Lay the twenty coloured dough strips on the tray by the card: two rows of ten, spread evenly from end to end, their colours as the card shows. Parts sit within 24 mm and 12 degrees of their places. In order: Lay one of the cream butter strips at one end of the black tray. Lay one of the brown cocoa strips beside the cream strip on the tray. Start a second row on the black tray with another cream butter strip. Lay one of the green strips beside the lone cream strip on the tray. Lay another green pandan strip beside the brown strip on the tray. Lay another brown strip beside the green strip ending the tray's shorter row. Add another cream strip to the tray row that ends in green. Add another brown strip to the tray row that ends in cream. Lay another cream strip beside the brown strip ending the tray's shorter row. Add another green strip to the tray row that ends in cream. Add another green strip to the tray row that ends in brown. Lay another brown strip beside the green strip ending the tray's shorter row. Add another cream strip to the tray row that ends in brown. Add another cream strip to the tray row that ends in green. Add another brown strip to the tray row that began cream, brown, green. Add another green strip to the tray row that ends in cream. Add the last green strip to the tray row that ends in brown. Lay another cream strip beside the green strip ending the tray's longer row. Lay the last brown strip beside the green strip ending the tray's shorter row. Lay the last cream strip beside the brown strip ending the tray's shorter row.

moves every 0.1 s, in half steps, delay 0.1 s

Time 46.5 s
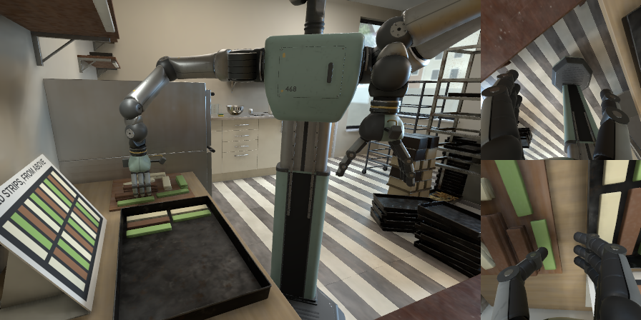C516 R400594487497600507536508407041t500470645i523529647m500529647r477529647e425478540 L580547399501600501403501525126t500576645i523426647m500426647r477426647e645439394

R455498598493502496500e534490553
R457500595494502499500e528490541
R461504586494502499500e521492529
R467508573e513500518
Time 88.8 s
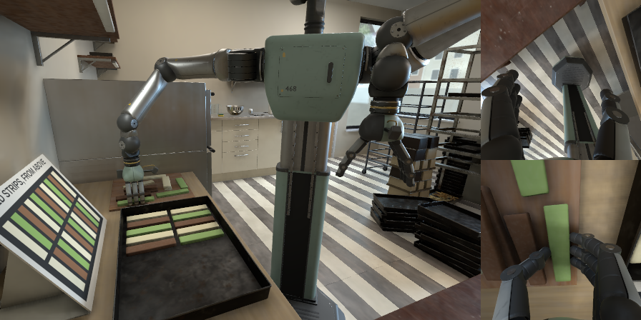C516 R391609491500600500542500409029t500475644i523522646m500522646r477522646e421481532 L580547399501600501403501525126t500576645i523426647m500426647r477426647e645439394

R520452470504500502500
R534446441505500503500
R544458422505500503500
R551474409505500503500
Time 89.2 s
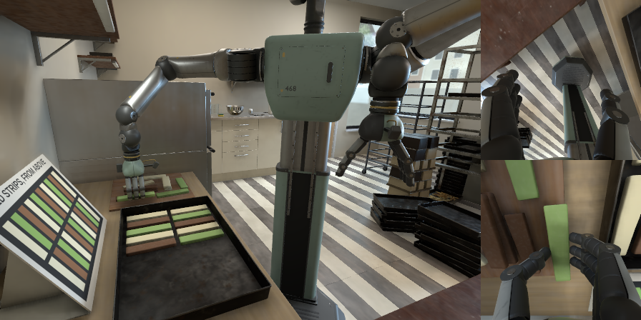C516 R395600484499600502542503409028t500475644i523521646m500521646r477521646e421479533 L580547399501600501403501525126t500576645i523426647m500426647r477426647e645439394

R553488408505502503500
R554494406505502503500
R552496410505500503500
R553498408505500503500
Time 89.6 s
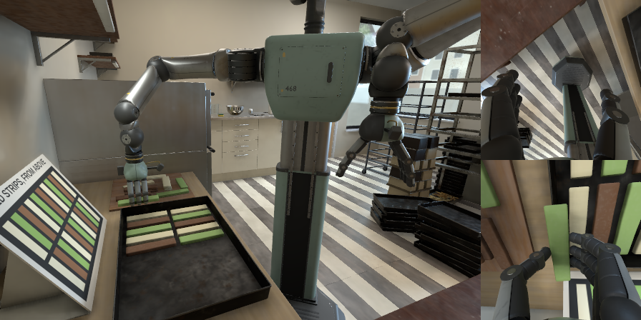C516 R406597464497600506541507409028t500475644i523521646m500521646r477521646e416481519 L580547399501600501403501525126t500576645i523426647m500426647r477426647e644439394

R553498408505502503500
R553498408505502503500
R553498408505500503500e502512385
R554498406505500503500e510504378
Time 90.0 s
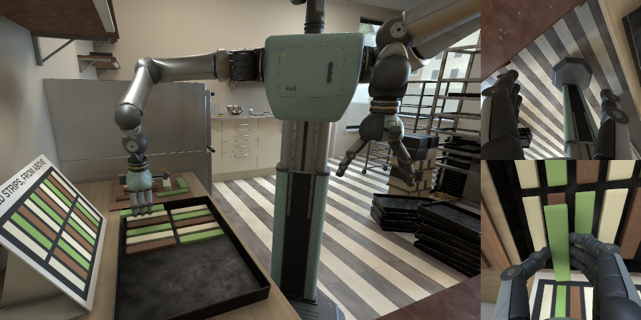C516 R419597441495599511540512409028t500475644i523521646m500521646r477521646e414485490 L580547399501600501403501525126t500576645i523426647m500426647r477426647e644438394

R551496409505500503500e519502378
R553500408505500503500
R552504410505500503500
R551510412505500503500
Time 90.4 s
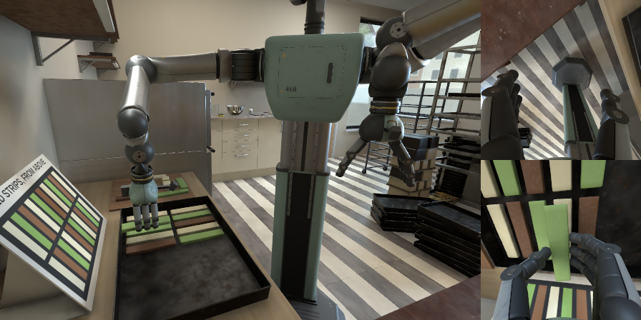C516 R429597423493599515540517410028t500475644i523521646m500521646r477521646e417486471 L580547399501600501403501525126t500576645i523426647m500426647r477426647e645439394

R545520424504502502500
R534530441503502504500
R520530470
R508522488
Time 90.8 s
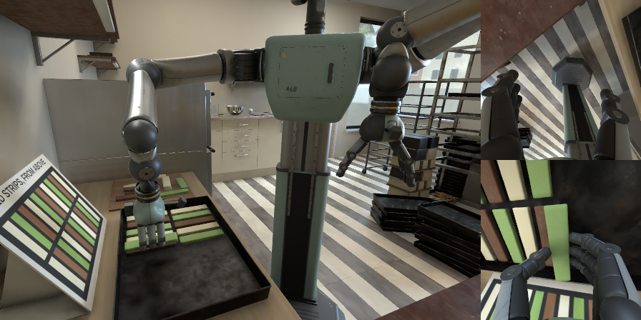C516 R438602406492598519539521410028t500475644i523521646m500521646r477521646e427491451 L580547399501600501403501525126t500576645i523426647m500426647r477426647e645439394

R502512501
hold
R501498503
hold
